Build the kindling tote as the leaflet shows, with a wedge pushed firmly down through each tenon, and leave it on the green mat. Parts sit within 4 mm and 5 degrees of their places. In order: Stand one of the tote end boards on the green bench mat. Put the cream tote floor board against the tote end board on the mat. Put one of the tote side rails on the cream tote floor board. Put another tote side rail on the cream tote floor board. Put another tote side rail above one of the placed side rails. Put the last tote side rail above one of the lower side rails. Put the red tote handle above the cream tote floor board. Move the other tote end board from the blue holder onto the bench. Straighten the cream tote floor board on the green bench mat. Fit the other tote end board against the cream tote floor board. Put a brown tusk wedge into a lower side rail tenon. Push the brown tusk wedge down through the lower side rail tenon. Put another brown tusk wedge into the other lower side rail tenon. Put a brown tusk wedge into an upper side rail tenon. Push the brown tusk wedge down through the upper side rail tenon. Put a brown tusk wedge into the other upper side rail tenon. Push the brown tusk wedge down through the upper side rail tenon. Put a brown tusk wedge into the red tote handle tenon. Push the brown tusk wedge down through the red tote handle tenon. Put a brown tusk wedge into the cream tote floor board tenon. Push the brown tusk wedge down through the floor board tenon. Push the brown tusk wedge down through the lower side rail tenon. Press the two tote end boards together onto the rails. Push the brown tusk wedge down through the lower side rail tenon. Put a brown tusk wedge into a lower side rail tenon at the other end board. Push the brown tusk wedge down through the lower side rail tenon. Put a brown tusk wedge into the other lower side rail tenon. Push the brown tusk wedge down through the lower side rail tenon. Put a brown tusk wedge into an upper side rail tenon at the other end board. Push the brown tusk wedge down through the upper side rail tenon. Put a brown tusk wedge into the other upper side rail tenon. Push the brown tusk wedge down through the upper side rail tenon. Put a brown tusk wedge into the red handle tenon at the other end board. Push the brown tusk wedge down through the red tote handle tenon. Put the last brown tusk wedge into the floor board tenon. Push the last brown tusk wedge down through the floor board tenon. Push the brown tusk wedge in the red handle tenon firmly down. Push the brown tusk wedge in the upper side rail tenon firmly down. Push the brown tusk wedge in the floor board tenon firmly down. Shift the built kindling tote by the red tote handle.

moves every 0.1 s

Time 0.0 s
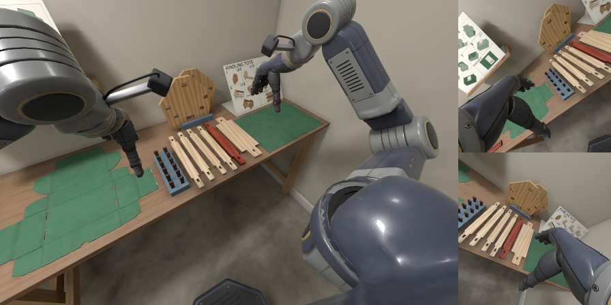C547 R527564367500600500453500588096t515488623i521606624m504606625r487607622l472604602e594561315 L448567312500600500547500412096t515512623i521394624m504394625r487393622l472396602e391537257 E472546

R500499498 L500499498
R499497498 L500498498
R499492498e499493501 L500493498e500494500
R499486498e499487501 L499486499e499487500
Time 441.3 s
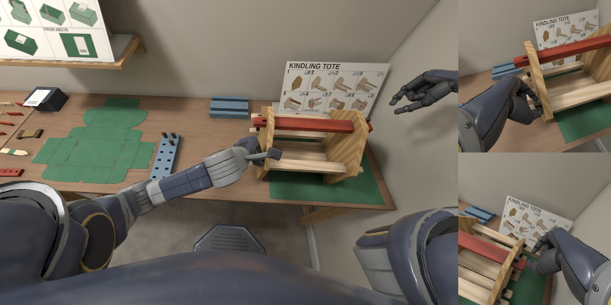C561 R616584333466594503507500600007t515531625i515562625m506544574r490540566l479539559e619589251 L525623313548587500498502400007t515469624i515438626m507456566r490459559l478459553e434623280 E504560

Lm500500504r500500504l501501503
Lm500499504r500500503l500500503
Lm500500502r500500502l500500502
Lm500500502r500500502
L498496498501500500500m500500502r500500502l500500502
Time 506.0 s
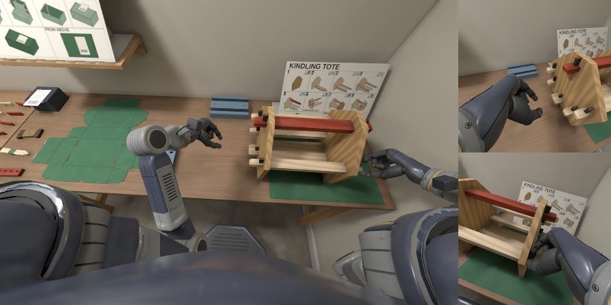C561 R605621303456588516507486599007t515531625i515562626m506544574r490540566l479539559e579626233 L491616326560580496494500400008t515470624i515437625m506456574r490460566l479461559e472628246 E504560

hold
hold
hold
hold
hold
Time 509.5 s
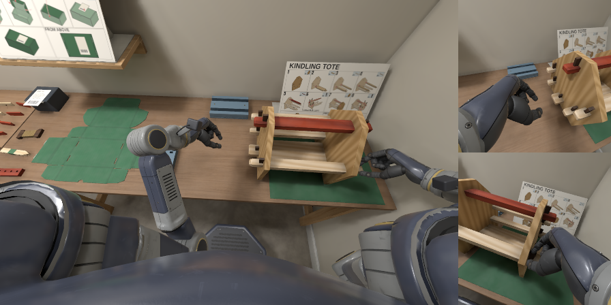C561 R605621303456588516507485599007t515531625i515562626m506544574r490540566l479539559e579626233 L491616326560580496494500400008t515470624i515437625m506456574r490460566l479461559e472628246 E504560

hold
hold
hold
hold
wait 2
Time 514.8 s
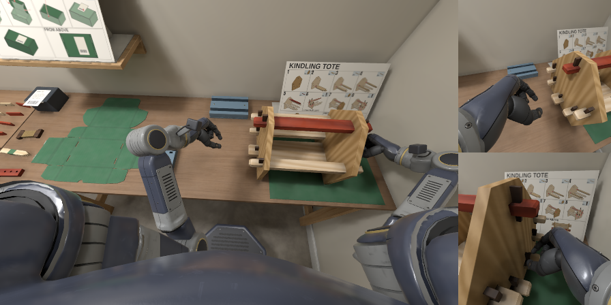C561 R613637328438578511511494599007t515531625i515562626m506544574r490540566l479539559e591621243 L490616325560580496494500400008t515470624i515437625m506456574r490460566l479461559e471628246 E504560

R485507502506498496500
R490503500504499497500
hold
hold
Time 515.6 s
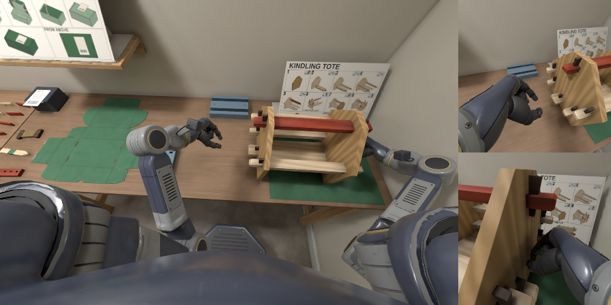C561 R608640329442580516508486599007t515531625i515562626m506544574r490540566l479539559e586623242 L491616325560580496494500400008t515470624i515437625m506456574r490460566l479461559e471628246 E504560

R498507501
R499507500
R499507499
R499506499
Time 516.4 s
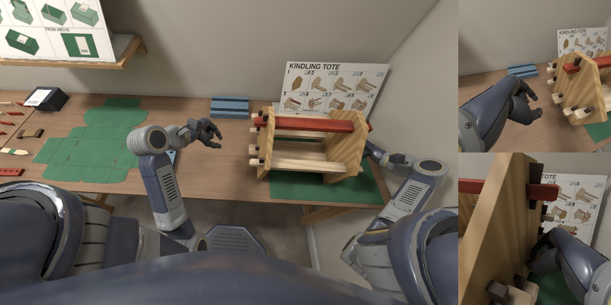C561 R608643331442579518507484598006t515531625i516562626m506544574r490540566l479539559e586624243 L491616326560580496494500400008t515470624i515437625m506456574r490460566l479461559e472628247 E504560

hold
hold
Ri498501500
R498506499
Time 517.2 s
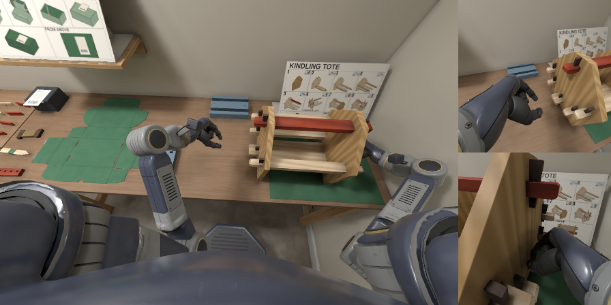C561 R608644330442579517507484598007t515531625i516562625m506544574r490540566l479539559e586624243 L491616326560580496494500400008t515470624i515437625m506456574r490460566l479461559e472628246 E504560

hold
hold
hold
hold
hold
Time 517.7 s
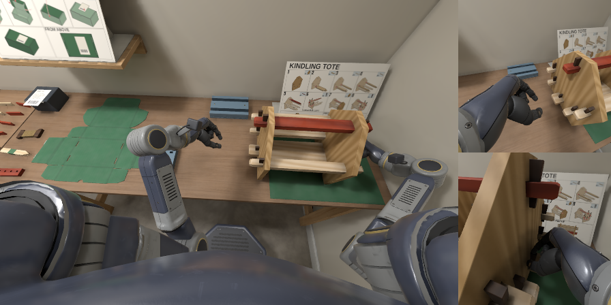C561 R608644330442579517507484598007t515531625i515562625m506544574r490540566l479539559e586624243 L491616326560580496494500400008t515470624i515437625m506456574r490460566l479461559e472628246 E504560

hold
hold
hold
Ri498501500
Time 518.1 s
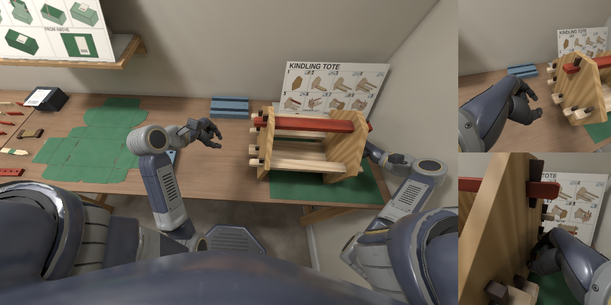C561 R608644330442579517507484598007t515531625i515562625m506544574r490540566l479539559e586624243 L491616326560580496494500400008t515470624i515437625m506456574r490460566l479461559e472628246 E504560

hold
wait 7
Ri498500501
hold
hold
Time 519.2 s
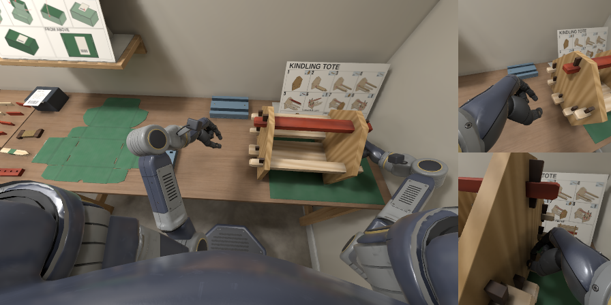C561 R608644330442579517507484598006t515531625i515562626m506544574r490540566l479539559e586624243 L491616326560580496494500400008t515470624i515437625m506456574r490460566l479461559e472628247 E504560

Ri498501500
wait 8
Ri498501499
hold
hold
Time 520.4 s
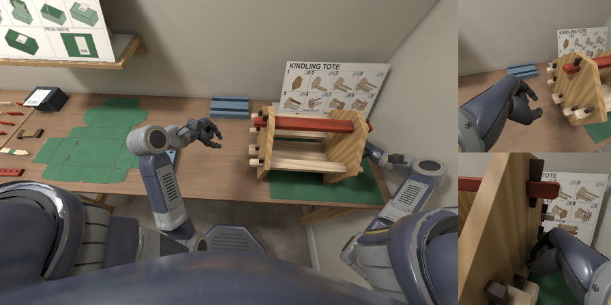C561 R608644330442579517507484598007t515531625i515562625m506544574r490540566l479539559e586624243 L491616326560580496494500400008t515470624i515437625m506456574r490460566l479461559e472628246 E504560

Ri498501500
hold
hold
hold
Ri498501501
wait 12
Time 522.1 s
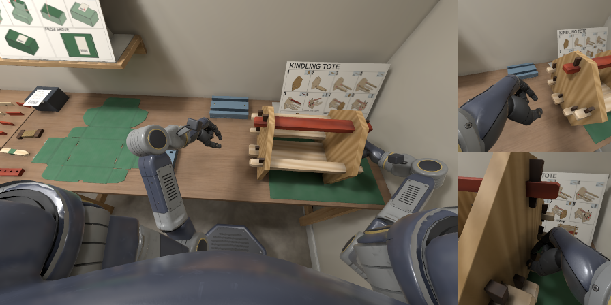C561 R608644330442579517507484598007t515531625i515562626m506544574r490540566l479539559e586624243 L491616326560580496494500400008t515470624i515437625m506456574r490460566l479461559e472628246 E504560

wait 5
Ri498501500
hold
hold
hold
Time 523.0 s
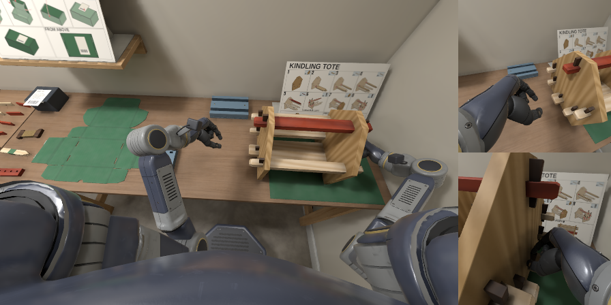C561 R608644330442579517507484598007t515531625i515562625m506544574r490540566l479539559e586624243 L491616326560580496494500400008t515470624i515437625m506456574r490460566l479461559e472628246 E504560

hold
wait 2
Ri499500500
R499505499t500497500i498504500
R499503499
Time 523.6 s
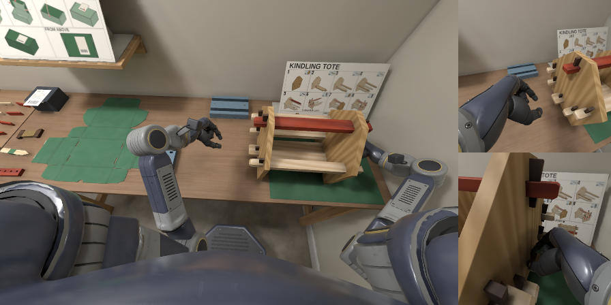C561 R608644330442579517507484598008t515530625i515563625m506544574r490540566l479539559e586624243 L491616326560580496494500400008t515470624i515437625m506456574r490460566l479461559e472628246 E504560

R500499498i498505500
R502492498
R506485498498501500500
R513477497497503501500i500499500
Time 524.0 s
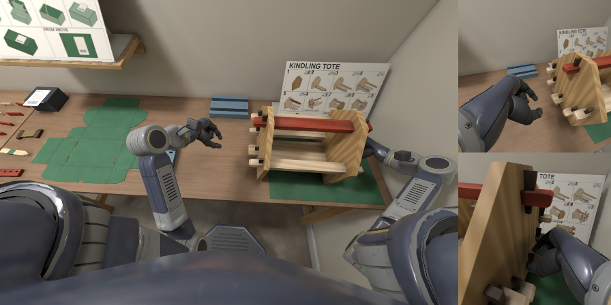C561 R610640329442580515509487599012t515528625i515567625m506544574r490540566l479539559e587623242 L491616325560580496494500400008t515470624i515437625m506456574r490460566l479461559e471627246 E504560

R520470497496505501500
R523462497495506498500e525484502
R522456497495505495500e527481501
R517452496496503493500e527479503
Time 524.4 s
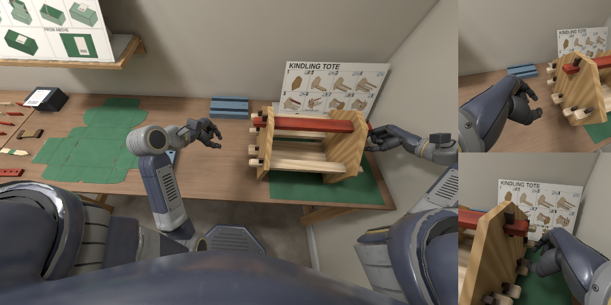C561 R620623329446583514516493599011t515528625i515566625m506544574r490540566l479539559e597616244 L490616325560580496494500400008t515470624i515437625m506456574r490460566l479461559e471628246 E504560

R511449497496502493500
R505448498496500494500
R498448500497498495500
R487451502498497496500
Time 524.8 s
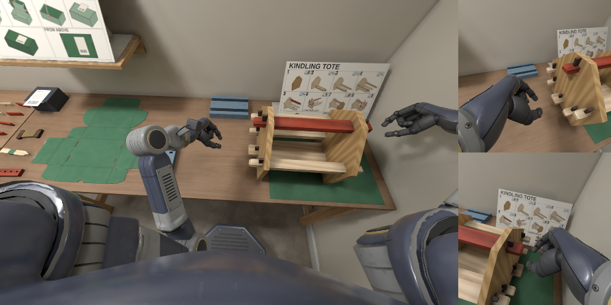C561 R622603328453588510515497599011t515528625i515566625m506544574r490540566l479539559e608606247 L490616325560580496494500400008t515470624i515437625m506456574r490460566l479461559e471628246 E504560

R477457503498497497500e516479511
R465467505498497497500e509486510
R456478506498498497500e502494511
R450489507499498497500e496502511
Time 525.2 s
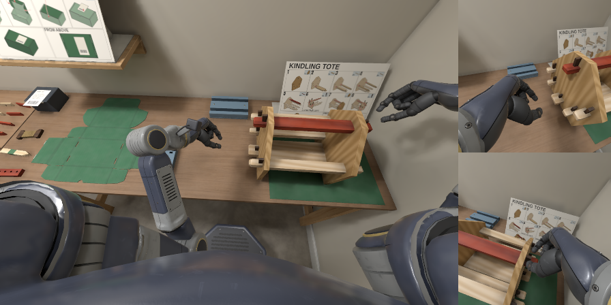C561 R606588331458591505511500599011t515528625i515566625m506544574r490540566l479539559e612599252 L490616325560580496494500400008t515470624i515437625m506456574r490460566l479461559e471628246 E504560

R448498507500498497500e493506511
R448505507500499497500e491509511
R449510507499499497500e489510511
R450512507500499497500e488509511
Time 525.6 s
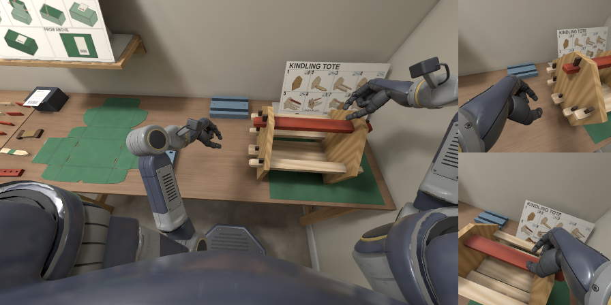C561 R583591334463593503509500600011t515528625i515566625m506544574r490540566l479539559e609603257 L490616325560580496494500400008t515470624i515437625m506456574r490460566l479461559e471628246 E504560

R453512506500499498500e489509511
R460511504500499498500
R468509504500499498500
R479506502
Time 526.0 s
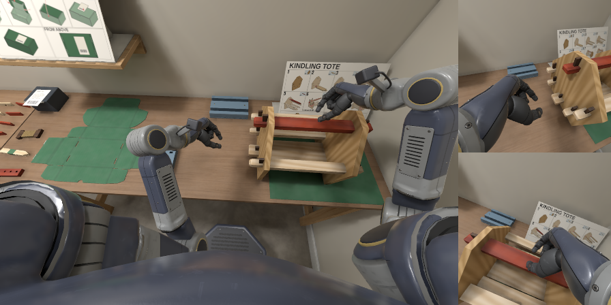C561 R569595337466594503508500600011t515528625i515566625m506544574r490540566l479539559e604606262 L491616325560580496494500400008t515470624i515437625m506456574r490460566l479461559e471628246 E504560

R488503500
R495501499
R498500499
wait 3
Rt500495501i500507502m500500506r500500501
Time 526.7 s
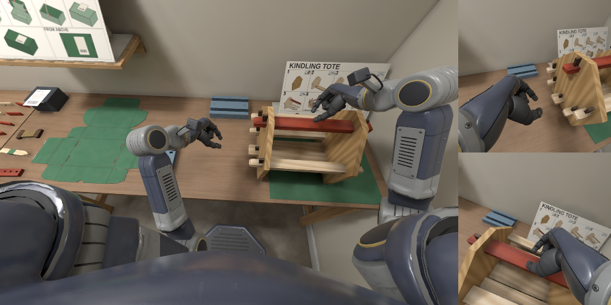C561 R566596337466594503508500600011t515528625i515566625m506544574r490540566l479539559e603607262 L491616325560580496494500400008t515470624i515437625m506456574r490460566l479461559e471628246 E504560

Rt500482502i501518502m499504522r500499515l501498506
Rt500469500i503530500m497526543r498510540l500502529
Rt500468498i503531497m496549542r497543553l497528547
R499499499500500499500t500476496i505521497m499557526r496567537l493558538
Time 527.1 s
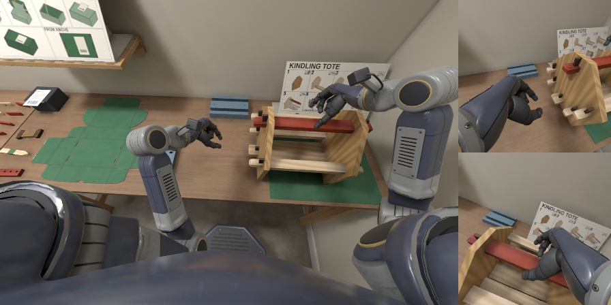C561 R566596337466594503508500600066t515500626i517596626m503567618r488551608l479542591e603607262 L491616325560580496494500400008t515470624i515437625m506456574r490460566l479461559e471628246 E504560

Ri504510498m501532508r499549515l494558514
Rm501517500r501523500
Rm500507500r501510498l500512495
Rl499506497
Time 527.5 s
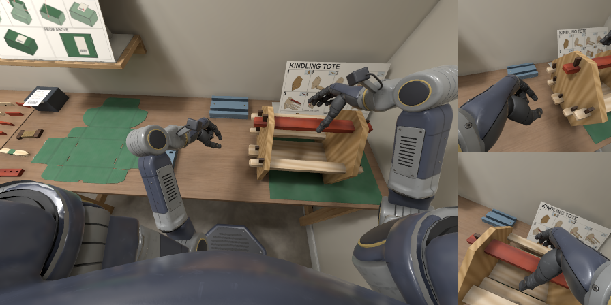C561 R566596337466594503508500600096t515488623i521606624m504604625r487602622l473597606e603606263 L491616325560580496494500400008t515470624i515437625m506456574r490460566l479461559e471628246 E504560

Rm500502500r500505499l499507497
Rl499505497
hold
hold
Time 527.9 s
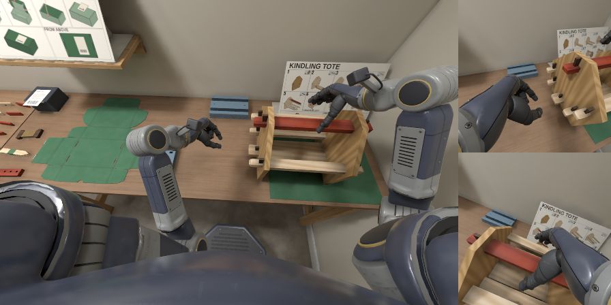C561 R566596337466594503508500600096t515488623i521606624m504606625r487607621l472604602e603606263 L491616325560580496494500400008t515470624i515437625m506456574r490460566l479461559e471628246 E504560

hold
Rl500499501
hold
Rl500501500
hold
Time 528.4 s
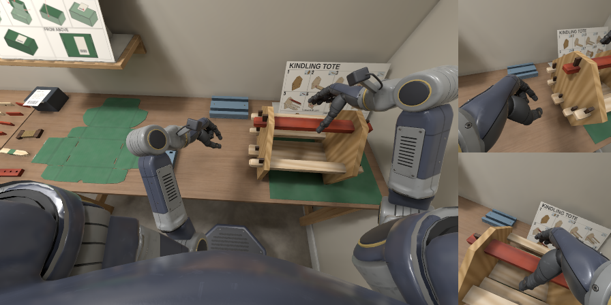C561 R566596337466594503508500600096t515488623i521606624m504606625r487607621l472604603e603606263 L491616325560580496494500400008t515470624i515437625m506456574r490460566l479461559e471628246 E504560

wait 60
R499500499t500502501i500499500m500499500r500498500l500499501
R499503499t500515502i500491501m500491500r500490500l500493504
R499506499t500517502i500487501m500488500r500487500l500491505
R499512499i500486501m500488500r500488500l500492504
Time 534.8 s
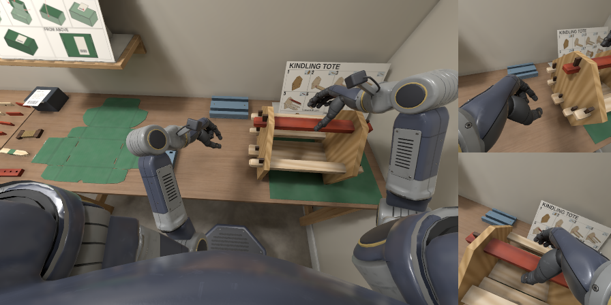C561 R566598337466594503508500600078t515502625i521594625m504596625r487596621l472596607e603607262 L491616325560580496494500400008t515470624i515437625m506456574r490460566l479461559e471628246 E504560

R498517499t500509499i500488500m500488500r500487500l500490503
R498520499t500502500i500496500m500489500r500494500l500495502
R499521498500500500500t500504500i500497500m500495500r500495500l500496501
R499521499t500501500i500501500m500501500r500497500l500496500e490511487
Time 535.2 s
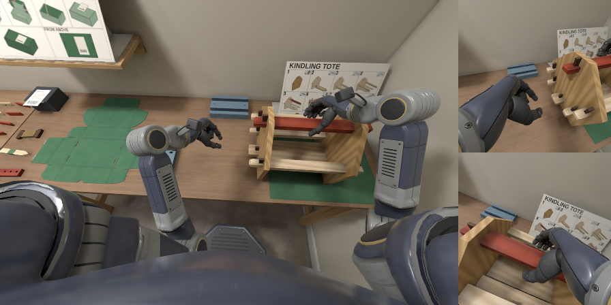C561 R566608337466594503508500600063t515508625i521587626m504586625r488587621l472588609e598614257 L491616325560580496494500400008t515470624i515437625m506456574r490460566l479461559e471628246 E504560

R498519499t500508500i500496500m500500499e491509488
R499514499500500500500t500501500i500498500m500497500r500498500
R499508499t500505500i500497500m500497500
R499503499t501515498i500492499m500494500
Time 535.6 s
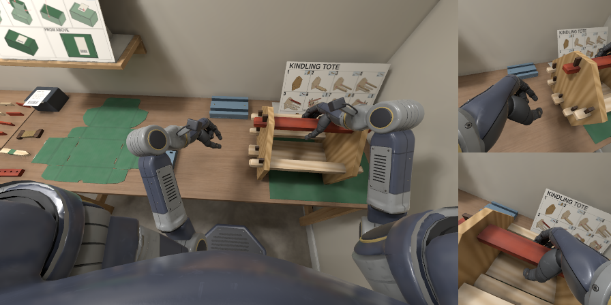C561 R566613337466594502508500600058t515512625i521584626m504584625r488584621l472585609e595617253 L491616325560580496494500400008t515470624i515437625m506456574r490460566l479461559e471628246 E504560

Rt500499500i500499500m500499500
hold
hold
Rt500504500i500495500m500495500r500495500l500494500
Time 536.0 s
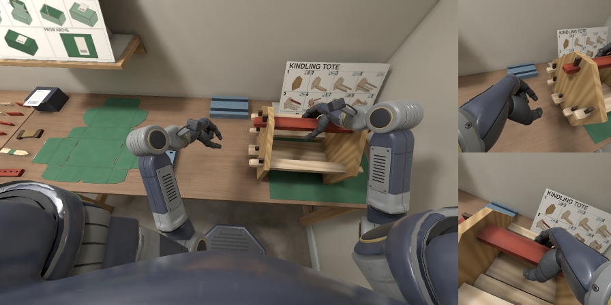C561 R565614337466594502508500600056t515512625i521583626m504583625r488584621l472585609e594617253 L491616325560580496494500400008t515470624i515437625m506456574r490460566l479461559e471628246 E504560

Rt500504500i500495500m500495500
Rt500504500i500495500m500495500r500495500l500494500
Rt500504500i500495500m500495500r500495500l500494500
Ri500494500m500495500r500495500l500494500
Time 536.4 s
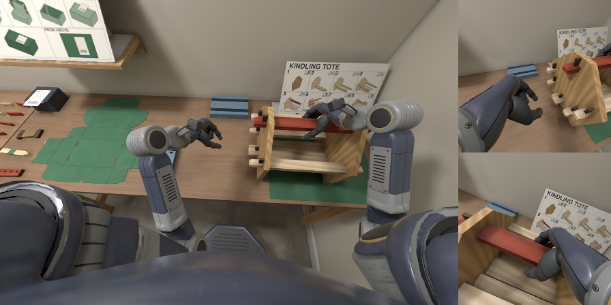C561 R565614337466594502508500600043t515518625i521575626m504576625r488577621l472576609e594617253 L491616325560580496494500400008t515470624i515437625m506456574r490460566l479461559e471628246 E504560

Rt500504500i500494500m500495500r500495500l500494500
Rt500505500i500494500m500495500r500495500l501494500
Rt500505500i500494500m500495500r500495500l501494500
Rt500505500i500494500m500495500r500495500l500495500
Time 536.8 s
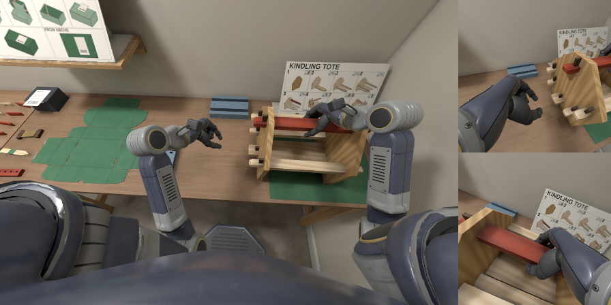C561 R565614337466594502508500600030t515523625i521568626m504569625r488571621l473569609e594617253 L491616325560580496494500400008t515470624i515437625m506456574r490460566l479461559e471628246 E504560

Rt500505500i500494500m500495500r500495500l500495500
Rt500506500i500498500m500495500r500495500l500495500
Rt500501499m500495500r500495500l500495500
Rm500495500r500495500l500501500
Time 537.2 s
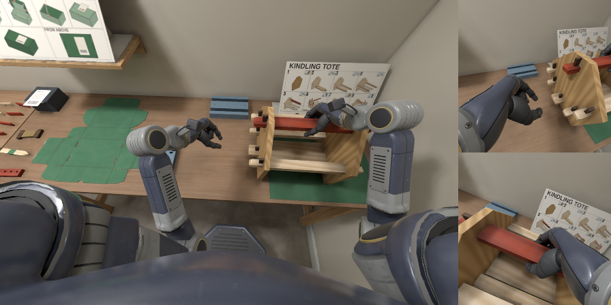C561 R565614337466594502508500600025t515525625i521566626m504563625r488564621l472565609e594617253 L491616325560580496494500400008t515470624i515437625m506456574r490460566l479461559e471628246 E504560

Rm500495500r500495500
Rt500501500m500495500r500495500
Rm500495500r500495500
Rm500495500r500495500
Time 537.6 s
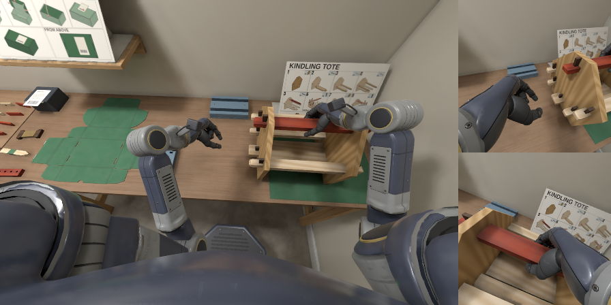C561 R565614337466594502508500600022t515524625i521566626m504557625r488558622l472567609e594617253 L491616325560580496494500400008t515470624i515437625m506456574r490460566l479461559e471628246 E504560

Rm500495500r500495500
Rm500495500r500495500
Rt501512498i500492498m500498499r500499500
Rt502525493i500486496m500496497r500497499l500499500
Rt504535487i499482494m501493495r501496498
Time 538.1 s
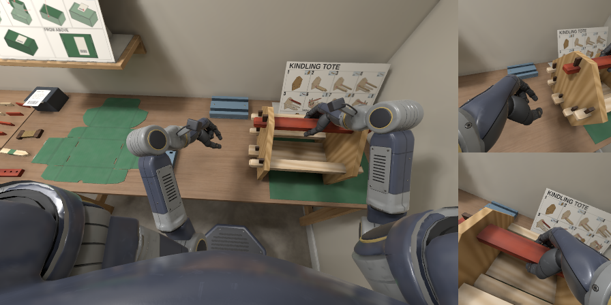C561 R565614337466594502508500600019t515526625i521564625m504554626r487555622l472567609e594617252 L491616325560580496494500400008t515470624i515437625m506456574r490460566l479461559e471628245 E504560

Rm501493496r501495498l500498500
R499495499t503531488i499482494m501493497
R500490499
R502484499l501498500
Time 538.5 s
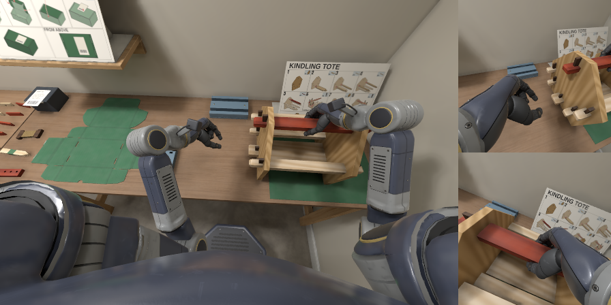C561 R565614337466594501507501600015t515528624i521564625m505553624r488554621l472566609e594617252 L490616325560580496494500400008t515470624i515437625m506456574r490460566l479461559e471628245 E504560

R507481497
R515481494
R524479491501499499500
R530483490
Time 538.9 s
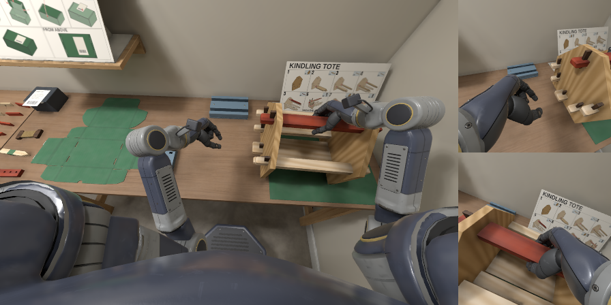C561 R572609335465594502507501600015t515528624i521564625m505553624r488554621l473565609e597615252 L490616325560580496494500400008t515470624i515437625m506456574r490460566l479461559e471628245 E504560

R532489490501499499500
R531493490500498499500e509497489
R529493491e509496491
R525494491e508497492
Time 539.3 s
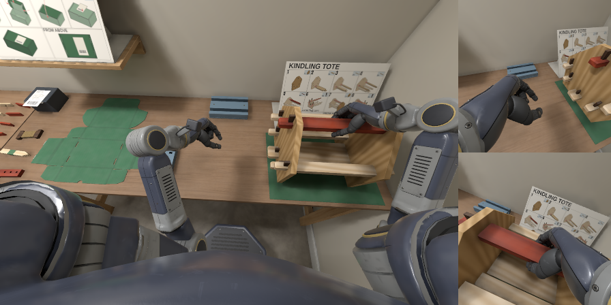C561 R586609331465594502505500600015t515528624i521564625m505553624r488554621l473565609e599614248 L490616325560580496494500400008t515470624i515437625m506456574r490460566l479461559e470628245 E504560

R519497493500499499500e506498494
R510500495e502501495
R503502497e499503496
R500501498e499502498
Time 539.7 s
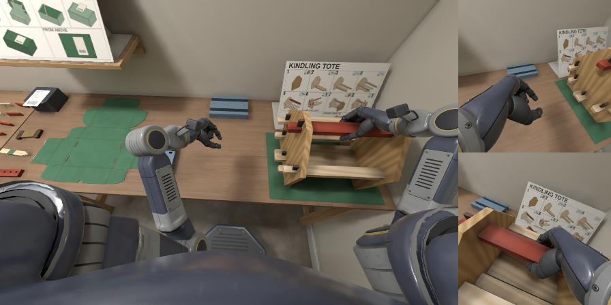C561 R591612330465594501504500600015t515528624i521564625m505553624r488554621l473565609e599614245 L490616325560580496494500400008t515470624i515437625m506456574r490460566l479461559e470627245 E504560

R499499498e499501498
R499496498e501501498
R499495498e503500499
Re502499499
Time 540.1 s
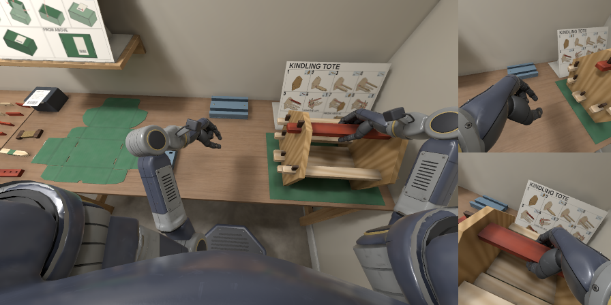C561 R592613330465594502504500600015t515529624i521564625m505553624r488554621l473565609e598615245 L490616325560580496494500400008t515470624i515437625m506456574r490460566l479461559e470628245 E504560

R499494497
hold
hold
R498501497t501518494i500490497m500496498r500498499l500499500
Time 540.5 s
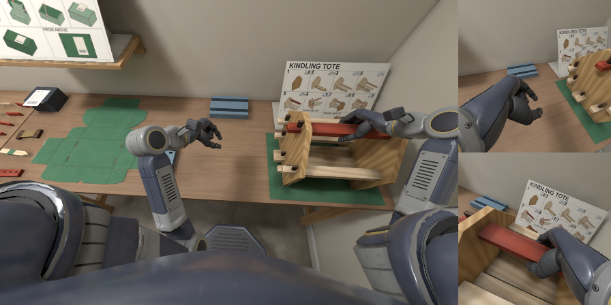C561 R592613330465594501504500600015t515529624i521564625m505553624r488554621l473565609e598615245 L490616325560580496494500400008t515470624i515437625m506456574r490460566l479461559e470628245 E504560

Rt500502500i500499500m500499500r500499500l500499500
Rt500498500i500501500m500502500r500502500l500501500
Rt500497500i500502500m500503500r500503500l500503500
Rt500497500i500503500m500504500r500504500l500504500
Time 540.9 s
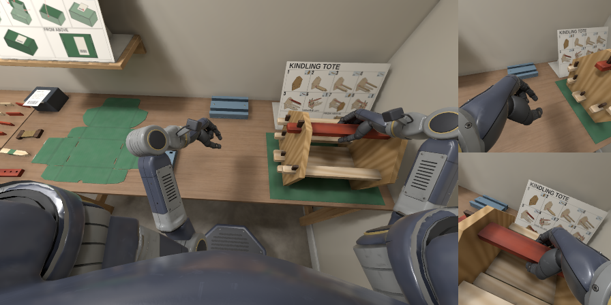C561 R592614330466594502504499600020t516526624i521567625m504555625r488556621l473567609e598615245 L490616325560580496494500400008t515470624i515437625m506456574r490460566l479461559e471628245 E504560

Rt500494500i500506500m500511500r500508500l499507500
Rt500486500i500516499m500523500r500518500l500514500
Rt500485500i500519499m500519500r500522500l501514500
Rt500490500i500510500m500515500
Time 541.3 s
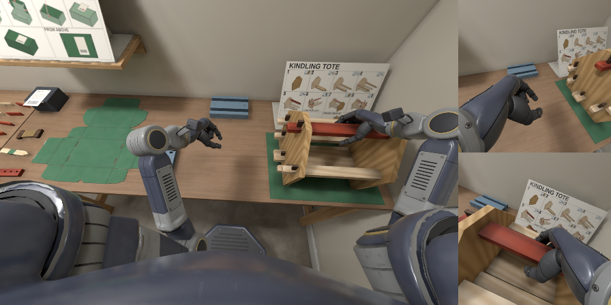C561 R592614330466594502504500600049t515514624i521582625m504575625r488573622l473581610e598615245 L491616325560580496494500400008t515470624i515437625m506456574r490460566l479461559e471628246 E504560

Rm500508500r500510500l500505500
hold
hold
R499497499i500499500r500501500
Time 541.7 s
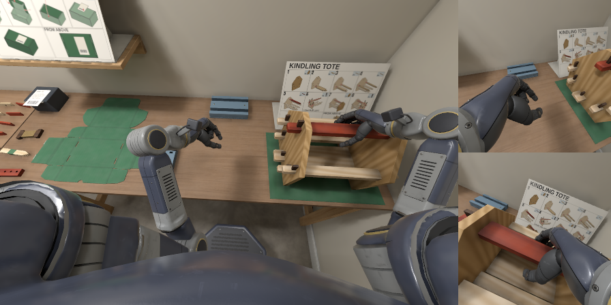C561 R592614330466594501504500600059t515510624i521584625m504583625r488583622l473586610e598615245 L491616325560580496494500400008t515470624i515437625m506456574r490460566l479461559e471628246 E504560

R499493499
R499488499
R498481499
R499475499e516485506
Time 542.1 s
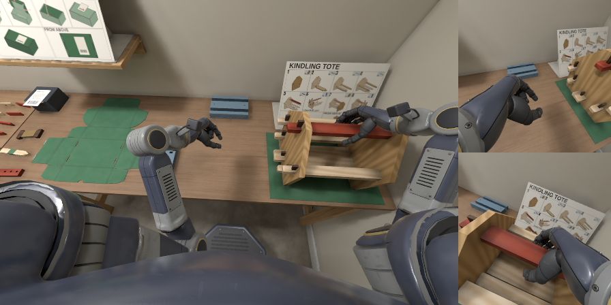C561 R592609330466594501504500600058t515510624i521583625m504583625r488584622l473586610e601613247 L491616325560580496494500400008t515470624i515437625m506456574r490460566l479461559e471628246 E504560

R501473498
R505472496
R511470493
R517469490
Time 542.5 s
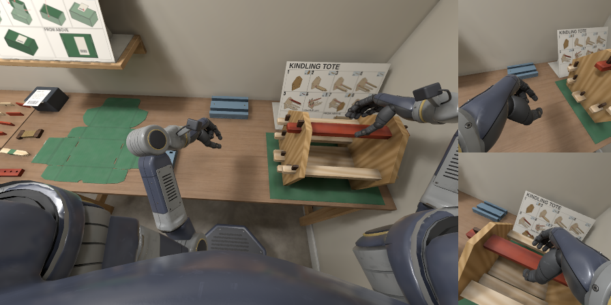C561 R595597329466594502504500600058t515510624i521583625m504583625r488584622l473586610e608605250 L491616325560580496494500400008t515470624i515437625m506456574r490460566l479461559e471628246 E504560

R521469488e518477499
R520473489e519475493
R514481492e515480491
R507490495
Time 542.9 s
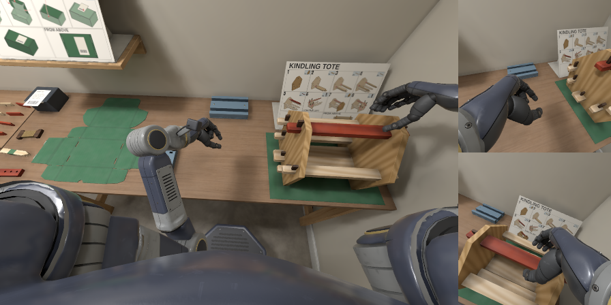C561 R603585325466594501504500600058t515510624i521583625m504583625r488584622l473586610e616595248 L490616325560580496494500400008t515470624i515437625m506456574r490460566l479461559e471628246 E504560

R501496498
R499498499
hold
hold
